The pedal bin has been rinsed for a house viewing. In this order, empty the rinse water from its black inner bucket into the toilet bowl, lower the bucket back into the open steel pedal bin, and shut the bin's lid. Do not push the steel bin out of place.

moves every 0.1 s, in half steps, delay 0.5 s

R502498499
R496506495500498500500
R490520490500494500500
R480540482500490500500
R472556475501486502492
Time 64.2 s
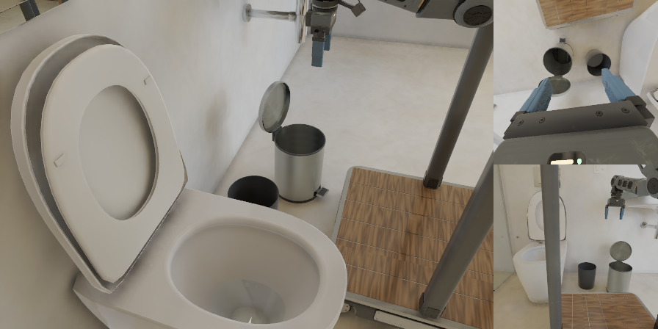C542 R548623498500600499465499406094e634583481

R464574467503482500500
R456590463503478500487
R451598456501476502500e459518512
R452602453501474502483e454520511
R451602452501474502500e448522503
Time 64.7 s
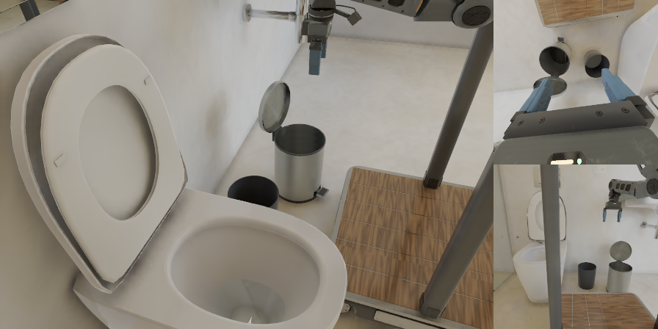C542 R544631494500600499472500404086e632584482

R451602452501472502483
R451602452503472500500
R449602450503472500488
R449602450501472502500
R449600450501470502500
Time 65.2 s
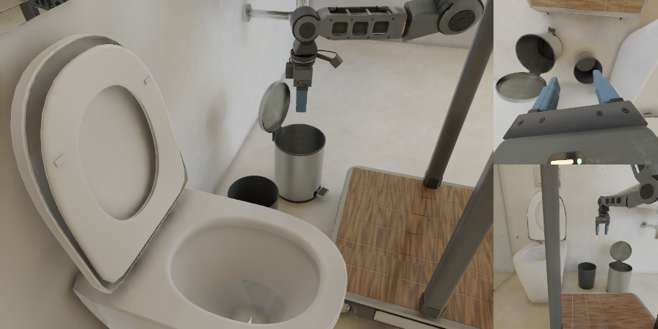C542 R533655484500600501491501400060e624588484

R451598452501472502500
R451594456503474500500
R457584464503476500500
R463570470501480502500
R475552479501486502500
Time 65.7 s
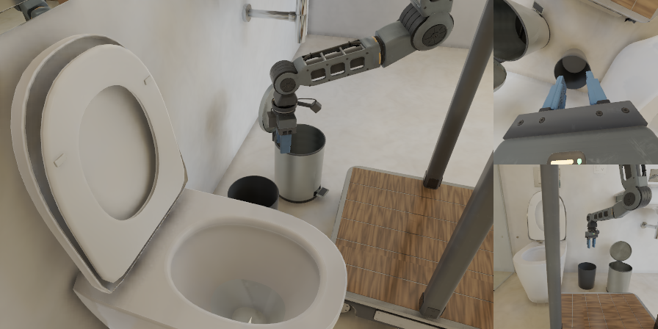C542 R519684471500600502517502402039e606595479

R483534483501490502500
R491516491500494500500
R498504497
hold
hold
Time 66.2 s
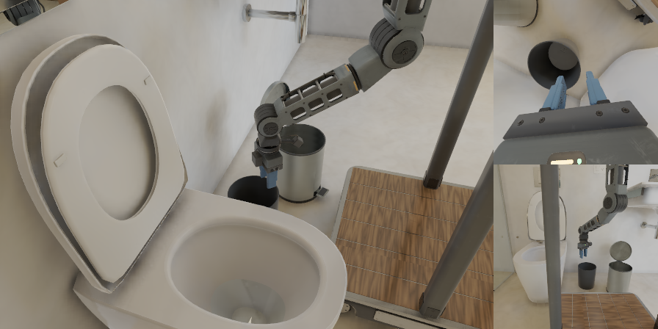C542 R507708460498600504539504408039e583600465

hold
hold
R500496500
R500494500
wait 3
R501502502e501506504
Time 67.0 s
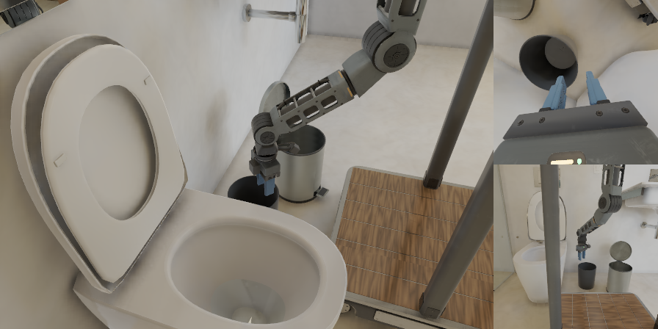C542 R506711459498600504542504409039e580600462

R501516502e501518504
R502532499e500534500
R500544500e498542497
R500550500e494544495
R500546500e496542498
R500540500e500542500
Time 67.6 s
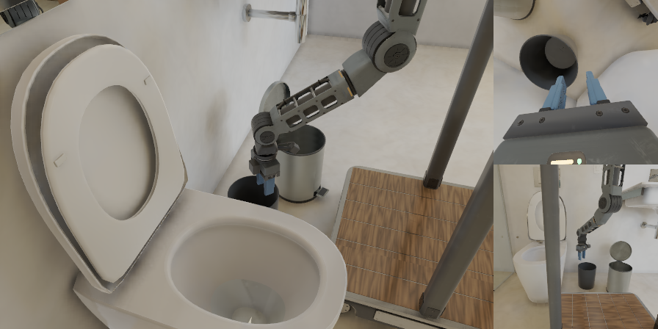C542 R506711459498600504542504409039e580601463

R500530500e508542504
R500514500e510530507
hold
hold
hold
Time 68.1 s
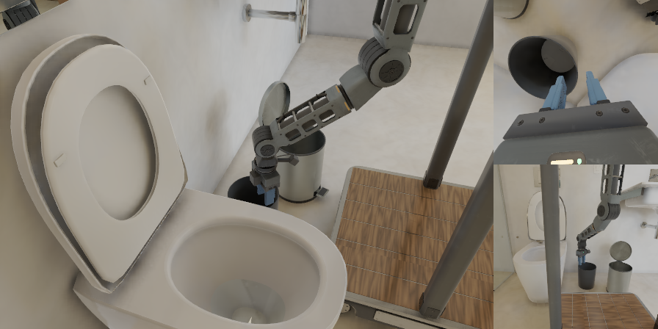C542 R506723459498600504542504409039e579610462

hold
R500510500500500500488
R498522501
R497530502
R497534502
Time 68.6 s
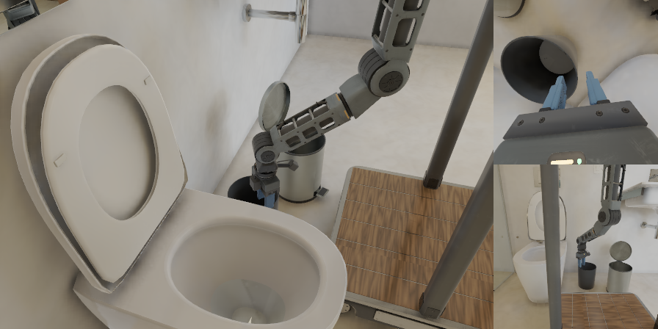C542 R506727459498600504542504409039e581617463

R498536501
R500536500
R500528500
R502518499
R502508499
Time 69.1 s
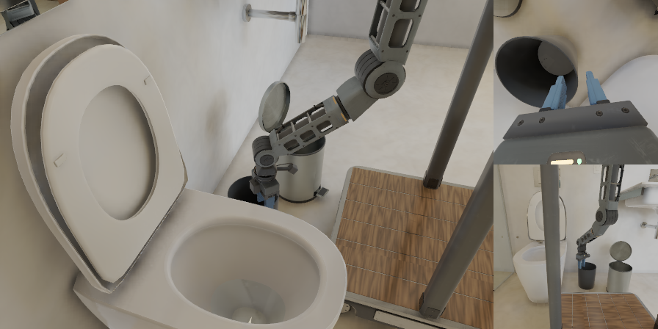C542 R505732460499600504542504409031e575616459

hold
hold
R500496500500500500472
hold
hold
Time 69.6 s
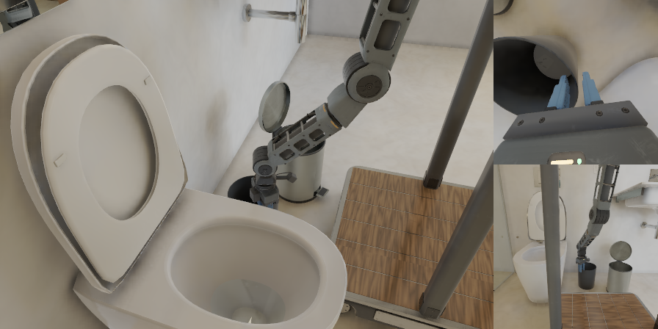C542 R505740460498600504542504409027e567615455

hold
R500498500
hold
hold
hold
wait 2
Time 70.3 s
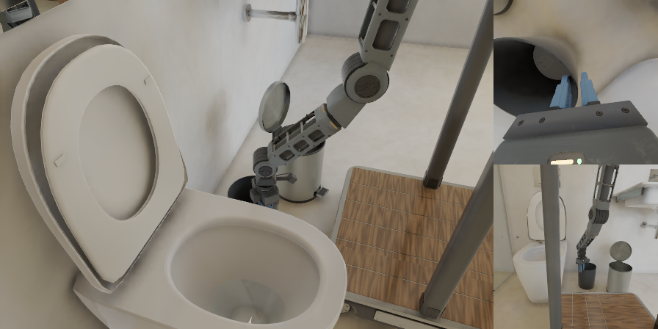C542 R505741460498600504542504409017e567615455

R500482500
R498464501
R500444503501504502500
R503426500500508503500
R508408501498514501500
